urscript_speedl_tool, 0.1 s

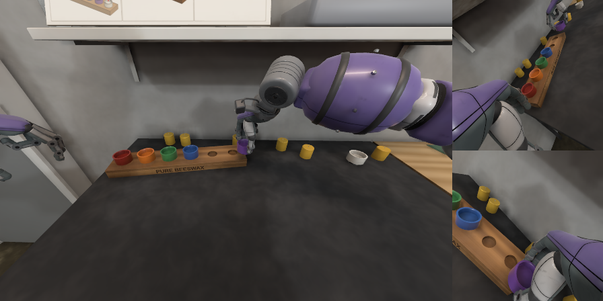R 60 254 395, 1 100 -1, -29 1 96, 43, tips 15 16 124, 24 74 126, 6 73 125, -10 42 56. L -424 213 254, 0 100 -1, -58 -1 -81, 67, tips 15 -6 125, 24 -87 125, 6 -88 125, -10 -40 66. Base. Head 0 35. Camera 335, 0 57 82, 100 0 0

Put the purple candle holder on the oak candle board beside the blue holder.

speedl(in_tool([0.158, 0.110, 0.010, 0.02, -0.03, -0.24]), a=5) # right
rq_move(181) # right
set_thumb([0.000, 0.000, 0.000]) # right
set_index([0.000, 0.000, 0.000]) # right
set_middle([0.000, 0.000, 0.000]) # right
set_ring([0.000, 0.000, 0.000]) # right
speedl(in_tool([0.000, 0.000, 0.000, 0.00, 0.00, 0.00]), a=5) # left
rq_move(77) # left
set_thumb([0.000, 0.000, 0.000]) # left
set_index([0.000, 0.000, 0.000]) # left
set_middle([0.000, 0.000, 0.000]) # left
set_ring([0.000, 0.000, 0.000]) # left
set_base([0.000, 0.000, 0.00])
set_head([0.00, 0.00])
